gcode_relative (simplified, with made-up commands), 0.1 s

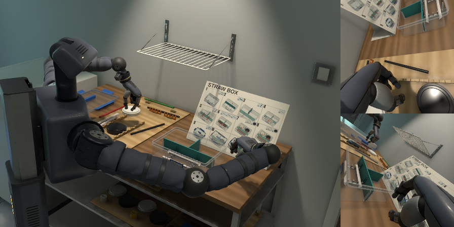R 657 -227 916, 9 49 -87, 14 86 50, 26, tips 15 26 124, 24 67 125, 6 67 125, -10 40 66, -22 39 59. L 441 352 915, -21 9 -97, -83 50 23, 5, tips 15 -32 124, 15 -61 126, 6 -43 74, -10 -40 66, -21 -39 60. Base. Camera -247 -1222 1705, 46 78 -43, 87 -48 6

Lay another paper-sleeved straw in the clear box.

T1 G91 G1 X0.0 Y0.0 Z0.0 A0.0 B0.0 C0.0 S26.4
T2 G91 G1 X-2.4 Y23.3 Z-0.6 A-0.7 B-1.4 C-3.9 S4.8
